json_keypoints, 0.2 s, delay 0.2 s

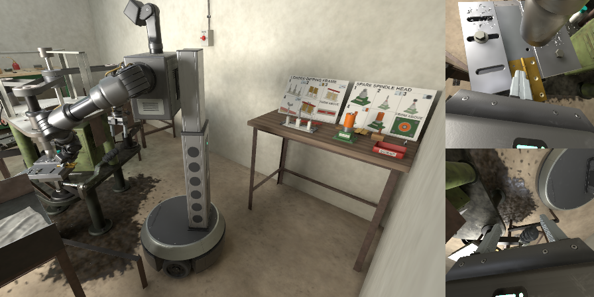R 414 -175 762, 3 14 -99, -98 18 -1, 81. L 660 56 666, 63 -17 -76, -26 -97 0, 0. Base. Camera -327 1132 1330, 5 -90 -44, -100 -6 0
{"right": {"points": [410.6, -190.9, 880.7, 464.2, -184.0, 762.2, 364.5, -165.3, 761.6]}, "left": {"points": [584.3, 76.8, 756.6, 657.3, 46.8, 665.7, 662.5, 66.1, 665.7]}, "base": [0.0, 0.0, 0.000]}

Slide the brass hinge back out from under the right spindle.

{"right": {"points": [411.2, -190.9, 880.4, 464.7, -184.1, 761.8, 365.0, -165.3, 761.3]}, "left": {"points": [576.7, 79.1, 764.2, 648.4, 48.2, 672.5, 653.9, 67.4, 672.5]}, "base": [-0.1, 0.0, 0.000]}
